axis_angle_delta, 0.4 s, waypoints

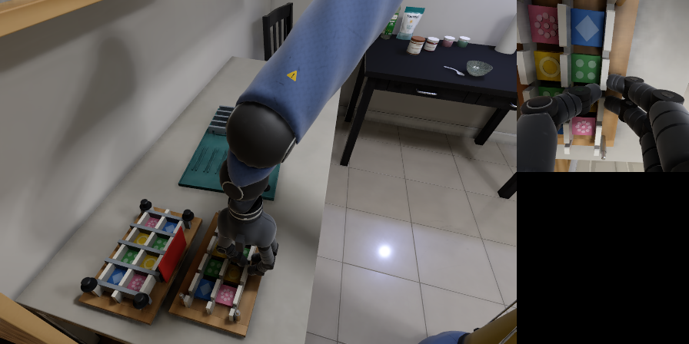R 363 -826 56, -1 3 -100, -40 92 3, 3, tips 0 -13 176, 15 13 178, -15 12 178. Base. Camera 598 -643 623, -58 -41 -70, -60 80 3

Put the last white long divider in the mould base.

position: 0.0 0.1 0.0; rotation: -0.89 -0.44 0.13 0.2; gripper: 0.0; thumb: 0.0 0.4 -0.2; index: 0.0 -0.4 -0.2; middle: 0.0 -0.4 -0.1
base: 0.0 0.0 -0.1
